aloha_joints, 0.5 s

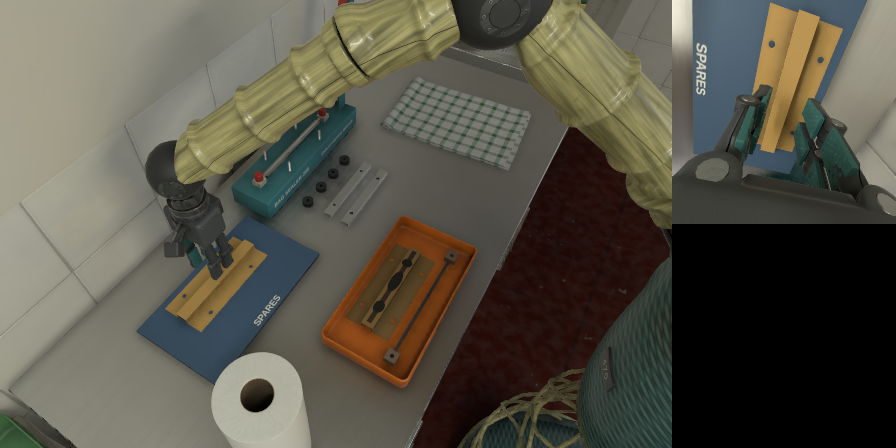R joints 133 -4 11 80 -7 -54 124, 866 -83 82, -1 -1 -100, 94 -33 -1, 38. Torso joints 608. Base. Camera 520 365 832, 15 -60 -78, -97 -23 -1
[2.320, -0.068, 0.195, 1.398, -0.126, -0.940, 2.165, 0.34, 0.608, 0.000, 0.000, 0.000]

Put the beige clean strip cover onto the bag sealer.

[2.308, -0.069, 0.192, 1.404, -0.124, -0.919, 2.163, 0.34, 0.608, 0.000, 0.000, 0.001]
